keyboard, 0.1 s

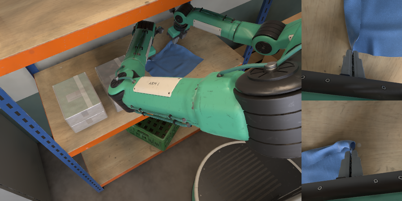R 74 762 933, -16 95 29, 80 -5 60, 2. L -84 751 796, -11 97 22, 50 25 -83, 1. Camera 1412, -6 81 58, 100 7 0

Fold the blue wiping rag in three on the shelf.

R> x1 L> x1
